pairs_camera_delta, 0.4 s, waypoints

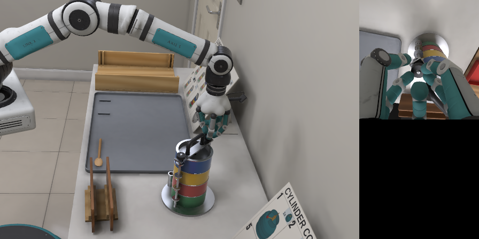R 94 41 1386, -10 84 53, -60 38 -71, 31, tips 0 -34 147, 16 -3 146, 9 12 148, 13 -17 93, -16 -6 148. Base. Camera 997, 9 -84 -53

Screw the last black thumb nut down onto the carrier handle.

position x=+1 y=-4 z=-1 rotation rx=+2.8 ry=-22.2 rz=-14.3 grip=+2 thumb thumb_x=+0 thumb_y=+0 thumb_z=+0 index index_x=+0 index_y=-2 index_z=+1 middle middle_x=+2 middle_y=+2 middle_z=-2 ring ring_x=+0 ring_y=+0 ring_z=+0 little little_x=+0 little_y=+2 little_z=-2 | base forward=+0 left=+0 turn_left=+0.0
